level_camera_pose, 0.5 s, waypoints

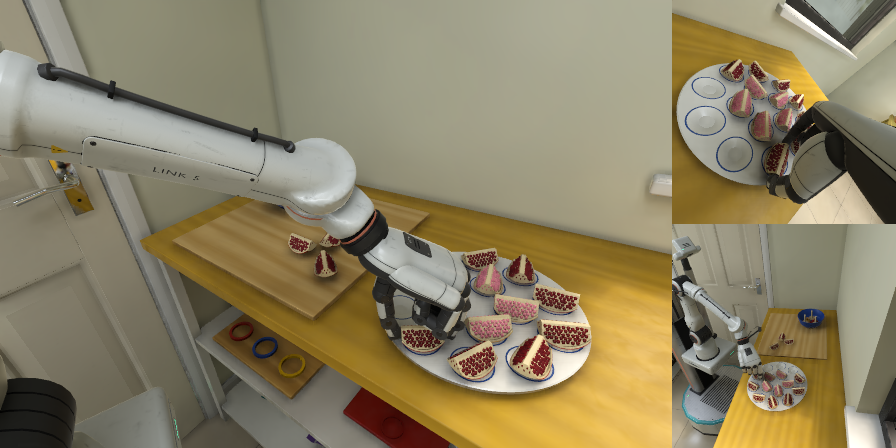R 97 413 398, 0 100 0, 100 0 -7, 40, tips 21 25 177, 21 108 178, 9 64 89, -15 61 79, -31 59 72. Base. Camera 452, -4 48 88, 100 9 0
R524603349500600500600500493040t500500500i500500500m500500500r500500500l500500500 B500500500

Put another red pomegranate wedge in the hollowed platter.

R524603349500600500600500493048t500494500i500506500m500497512r500497508l501497507
